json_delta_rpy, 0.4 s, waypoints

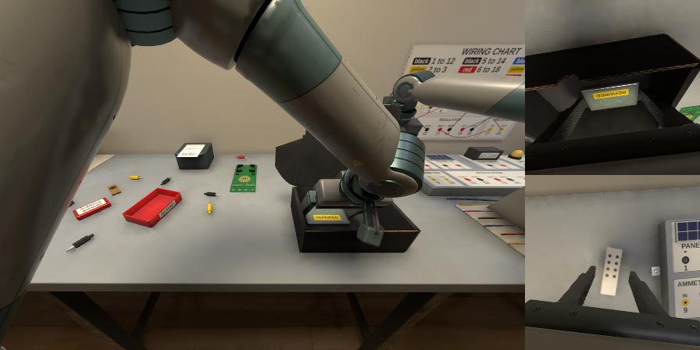R 712 -413 59, 20 -4 -98, -22 -98 0, 70. L 490 -174 27, 53 0 -85, 0 100 0, 118. Base. Head 0 32. Camera 144 -3 362, 85 0 -53, 0 -100 0

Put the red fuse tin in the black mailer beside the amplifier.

{"right": {"position": {"x": -0.1, "y": -0.1, "z": 0.2}}, "left": {"position": {"x": -7.4, "y": 24.5, "z": 93.5}, "rotation": {"roll": -0.1, "pitch": 1.5, "yaw": -5.0}}}
